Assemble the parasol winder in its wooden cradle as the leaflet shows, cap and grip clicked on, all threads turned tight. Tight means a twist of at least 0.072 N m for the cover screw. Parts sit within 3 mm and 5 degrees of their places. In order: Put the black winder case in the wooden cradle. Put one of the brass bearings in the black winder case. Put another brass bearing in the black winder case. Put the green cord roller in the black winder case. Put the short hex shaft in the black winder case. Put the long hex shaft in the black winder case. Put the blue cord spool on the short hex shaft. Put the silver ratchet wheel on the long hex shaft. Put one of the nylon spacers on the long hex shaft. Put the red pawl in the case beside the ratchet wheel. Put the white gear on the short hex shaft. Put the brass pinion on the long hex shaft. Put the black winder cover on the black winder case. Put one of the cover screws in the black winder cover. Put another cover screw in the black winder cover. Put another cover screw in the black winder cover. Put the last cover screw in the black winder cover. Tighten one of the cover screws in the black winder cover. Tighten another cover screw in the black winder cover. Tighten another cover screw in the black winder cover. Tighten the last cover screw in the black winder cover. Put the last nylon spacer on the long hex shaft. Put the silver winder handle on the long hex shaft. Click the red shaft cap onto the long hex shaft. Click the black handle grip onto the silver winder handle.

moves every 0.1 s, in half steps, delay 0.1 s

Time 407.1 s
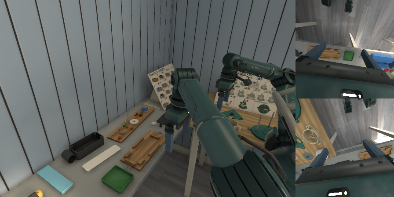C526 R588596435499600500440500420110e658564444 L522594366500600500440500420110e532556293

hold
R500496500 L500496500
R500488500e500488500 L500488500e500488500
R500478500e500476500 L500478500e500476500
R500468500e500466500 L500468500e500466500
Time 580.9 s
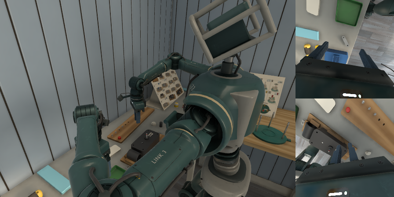C526 R481627451500600500459500591022e536557499 L452619358500600500584500446098e480566288

R434500583500402502500
R436502581500404502500
R437508579500404502500
R439518575502406500500
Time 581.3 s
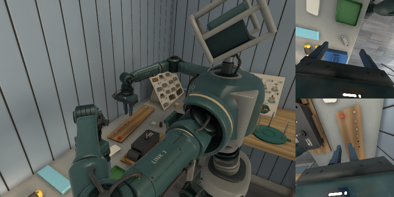C526 R467627469500600499409500542022e535562499 L452619358500600500584500446098e480566288

R450544559502426502500
R468572537500450502500
R485572518500474500500
R493552507502490500500
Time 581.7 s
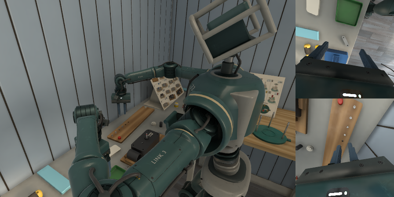C526 R457636481500600499401500490022e530570493 L452619358500600500584500446098e480566288

R498528500
hold
R500500500
hold
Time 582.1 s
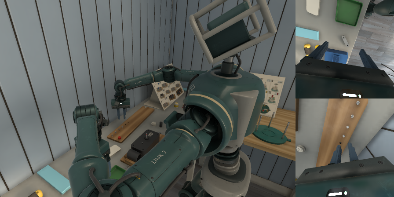C526 R456644482500600500401500485022e529574492 L452619358500600500584500446098e480566288

R498502498
R502516488
R503532478
R504542476
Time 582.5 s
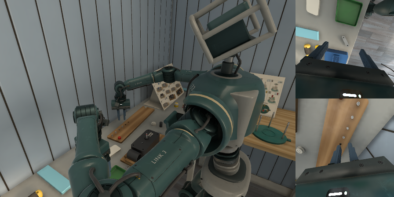C526 R456646481500600500401500486022e529575491 L452619358500600500584500446098e480566288

R503544480
R502538490
R501530496
R500518500
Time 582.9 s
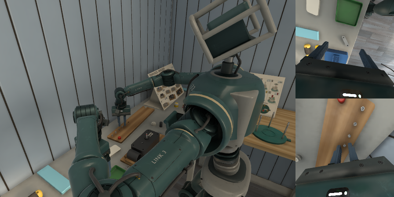C526 R456654478500600500401500485022e528579489 L452619358500600500584500446098e480566288

R500508500
hold
R500500500500500500478
hold
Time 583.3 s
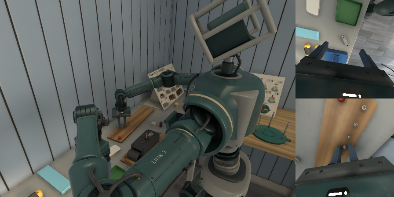C526 R456656478500600500401500485022e528581489 L452619358500600500584500446098e480566288

hold
hold
hold
hold
R500474500
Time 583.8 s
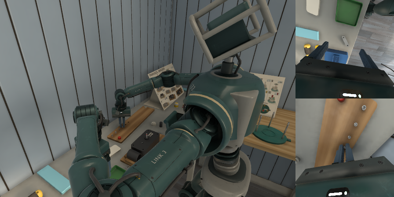C526 R456656478500600500401500485008e528581489 L452619358500600500584500446098e480566288

R500444498500498500500e502460512
R504414490500490500500
R512402478500478500500
R526414452500452500500
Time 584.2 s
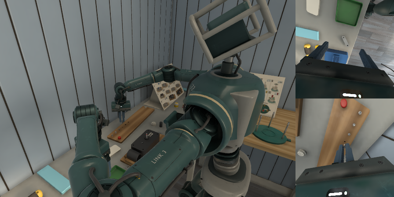C526 R457643476500600500402500480008e528574491 L452619358500600500584500446098e480566288

R540438427498426500500
R549468409498408498500
R555488399500398500500
R555498395500396500500
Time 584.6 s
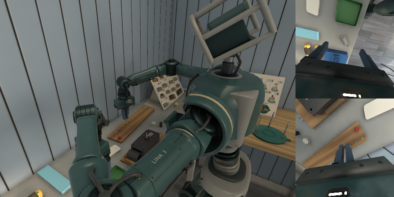C526 R466632460500600500428500430008e531565495 L452619358500600500584500446098e480566288

R555500395498396500500
R555500395498396500500
R555500395498396500500
R555500395500394500500
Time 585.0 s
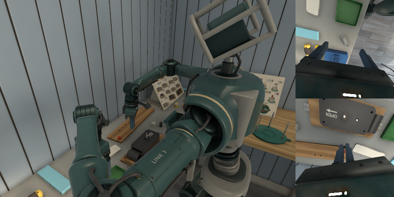C526 R478631437500600500498500400008e529565492 L452619358500600500584500446098e480566288

R553500399500398500500
R547506410500410500500
R538514427500426500500
R523524455498454500500
